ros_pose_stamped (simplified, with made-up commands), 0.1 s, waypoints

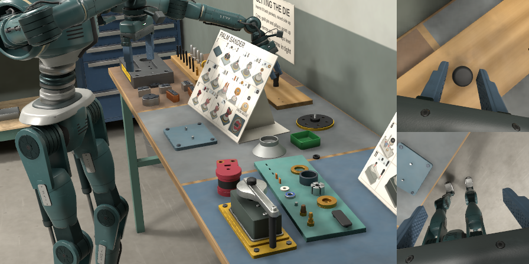R 393 -140 328, 0 0 -100, 0 -100 0, 110. L 557 601 66, 46 -7 -88, -16 -99 0, 42. Base. Camera 1259 -1649 832, -39 84 -39, 92 40 -6
right_pose: {position: {x: 0.3925, y: -0.1395, z: 0.3283}, orientation: {x: -1.000, y: 0.000, z: 0.000, w: 0.000}}
right_gripper: {position: 0.1100}
left_pose: {position: {x: 0.5567, y: 0.6015, z: 0.0657}, orientation: {x: 0.967, y: -0.080, z: 0.241, w: 0.018}}
left_gripper: {position: 0.0420}
base: {forward: 0.0000, left: 0.0000, turn_left: 0.000}

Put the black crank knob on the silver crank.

right_pose: {position: {x: 0.3924, y: -0.1396, z: 0.3284}, orientation: {x: -1.000, y: 0.000, z: 0.000, w: 0.000}}
left_pose: {position: {x: 0.5557, y: 0.6016, z: 0.0597}, orientation: {x: 0.968, y: -0.084, z: 0.237, w: 0.017}}
base: {forward: -0.0001, left: 0.0002, turn_left: 0.000}
